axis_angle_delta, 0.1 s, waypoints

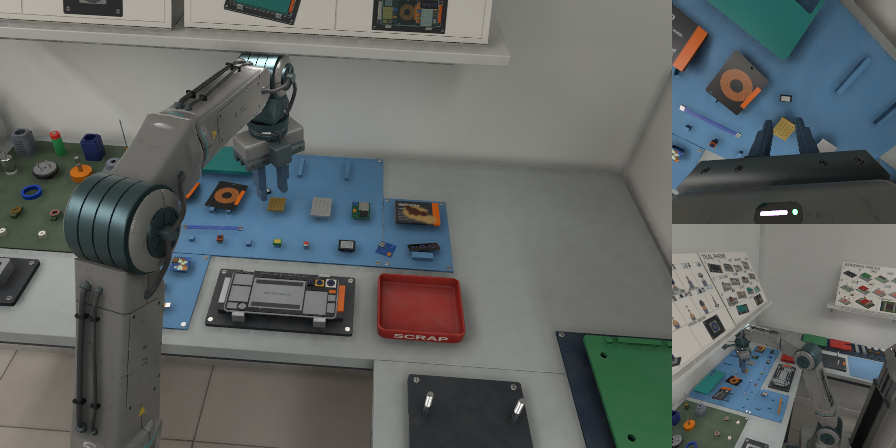R 531 -205 35, -1 0 -100, 52 -86 0, 31. Base. Camera -253 -221 666, 73 -9 -67, -10 -99 3

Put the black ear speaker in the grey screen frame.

position: 2.8 1.1 -0.1; rotation: 0.04 -0.03 -1.00 9.1
base: 0.1 0.0 0.1
